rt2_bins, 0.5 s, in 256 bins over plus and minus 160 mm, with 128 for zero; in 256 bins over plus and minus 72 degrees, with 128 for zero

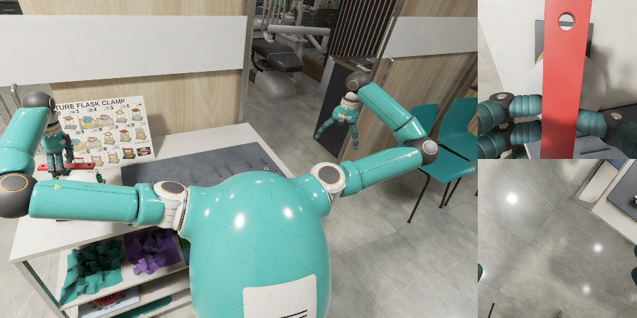R 324 -412 262, 0 0 -100, 67 74 0, 126, tips 0 -75 146, 12 74 147, -12 74 147. L 347 556 209, 1 -1 -100, 100 -9 1, 21, tips 0 21 129, 12 -17 130, -12 -17 130. Base. Camera -423 205 810, 76 -23 -61, -23 -97 8

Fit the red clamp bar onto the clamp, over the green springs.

0 128 128 128 128 128 128 0 128 128 128 128 128 128 128 128 128 134 120 118 128 128 128 243 128 128 128 128 128 128 128 128 128 128 128 128
